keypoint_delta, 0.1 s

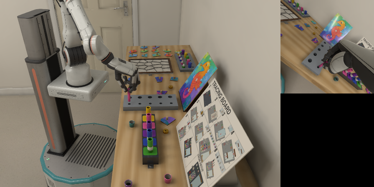R -76 644 1116, 5 100 0, 99 -5 13, 1, tips 22 55 176, 34 77 178, 9 78 178, -14 57 85, -30 57 77. Base. Camera 766, -1 52 86, 100 2 0

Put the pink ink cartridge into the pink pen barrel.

R505453489504500500495501499t501510497i499496499m500495497r499501497l500501498 B500500500
